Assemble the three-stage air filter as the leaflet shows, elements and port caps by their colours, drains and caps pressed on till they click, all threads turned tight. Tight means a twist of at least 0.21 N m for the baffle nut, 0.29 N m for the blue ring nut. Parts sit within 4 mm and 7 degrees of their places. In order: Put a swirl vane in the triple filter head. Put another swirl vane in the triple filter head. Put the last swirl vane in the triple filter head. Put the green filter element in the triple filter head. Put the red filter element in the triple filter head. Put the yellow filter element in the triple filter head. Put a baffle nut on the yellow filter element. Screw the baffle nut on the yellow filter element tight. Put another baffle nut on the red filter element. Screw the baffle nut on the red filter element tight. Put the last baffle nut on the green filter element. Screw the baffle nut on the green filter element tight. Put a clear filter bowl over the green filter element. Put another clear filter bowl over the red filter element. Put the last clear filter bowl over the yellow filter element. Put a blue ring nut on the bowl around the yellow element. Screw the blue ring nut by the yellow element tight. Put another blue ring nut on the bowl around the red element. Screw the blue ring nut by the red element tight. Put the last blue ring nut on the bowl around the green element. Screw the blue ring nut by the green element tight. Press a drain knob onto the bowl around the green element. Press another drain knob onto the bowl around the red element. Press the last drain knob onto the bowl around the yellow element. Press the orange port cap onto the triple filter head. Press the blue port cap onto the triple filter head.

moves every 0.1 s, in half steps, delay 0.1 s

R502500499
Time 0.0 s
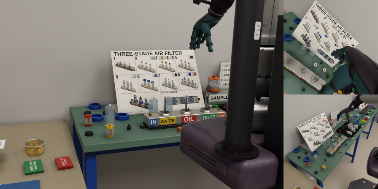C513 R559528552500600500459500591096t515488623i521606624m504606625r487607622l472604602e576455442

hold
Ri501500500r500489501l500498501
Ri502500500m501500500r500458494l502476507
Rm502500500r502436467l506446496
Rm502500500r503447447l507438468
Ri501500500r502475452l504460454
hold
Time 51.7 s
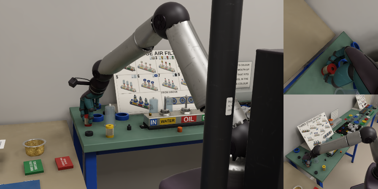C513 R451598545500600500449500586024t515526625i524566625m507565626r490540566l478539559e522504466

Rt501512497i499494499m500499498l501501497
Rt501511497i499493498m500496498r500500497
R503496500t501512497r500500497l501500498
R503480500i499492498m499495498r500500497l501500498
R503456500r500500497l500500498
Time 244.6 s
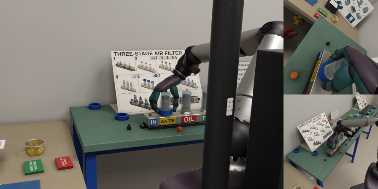C513 R526588547500600500402500483054t515509624i521578626m504578626r487576621l472579609e599515484

Rt502532495i499487498m500493498
R502500499500512500500t503542489i499480496m500489497
R499500498500532500500t502539489i499480496m501488497
R497500500500564500500t502540488i499477495m501485496r500497500l500497500
R494500499500598500500m501484496
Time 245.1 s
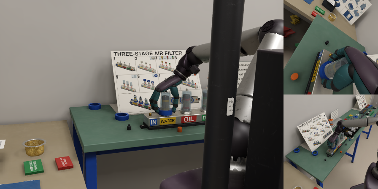C513 R526588547500600500400500497049t516514624i521578625m504579625r487574621l472576609e599512480

R494500499500626500500
R496502501502642499500r501495499
R498502501503640500500
R500500503503622500500
R501500502503602500500
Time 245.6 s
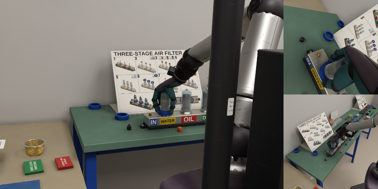C513 R525588547501600499434501575049t516514625i521577625m503579625r487572621l472573609e578493459

R501500502503588500500
R502500499503582500500
R502500499501580502500
R502500499500582500500
R503500500500586500500
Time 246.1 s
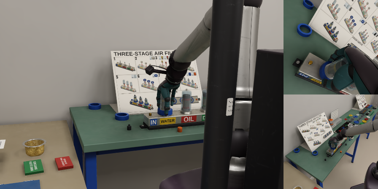C513 R525588548499600499487501599049t515514624i522577625m503579625r487572622l472573609e560490451

R503500500500598497500
R504500502502612496500e454512535
R506500501502626496500
R506500501502638496500
R507500499500646497500
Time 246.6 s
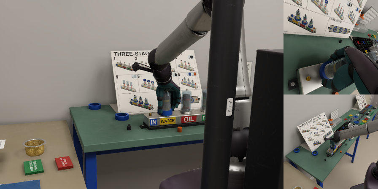C513 R525588549498600500559501580049t516514624i522578625m503579625r488572622l472573609e551492458

R506500498500650497500
R508500497499652498500
R506500495498650497500
R505500494498650497500
R505500494497648500500e465568593
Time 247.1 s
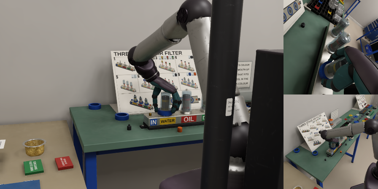C513 R526588549499600501599501489049t517514625i522577625m503579625r488572621l472573609e537503476

R504500492497632500500t500540488r500496499e484560581
R502500493497610500500t499536490i499479495m501486497
R502500493497572500500t499517498i499490499m501494499r500498500
Rt500499500i500501500m500501500r500501500
R500500497500510500500t500498500i500503500m500503500r500503500l500503500
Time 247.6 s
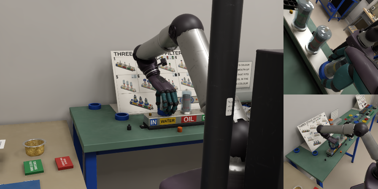C513 R527588548500600500569500428051t517512625i522578626m504579626r487571621l472573609e535511487

R500500497500492500500t500497500i500505500m499505500r500506500l500505500
R500498500500472500500t499492499i499510500m500510500r500514500l500513500
R500494500500452500500t498493499m500505500r500513500
R500494500501422502500t498496500i499503500l501507500
R500494500500390500500t498501500l501503500
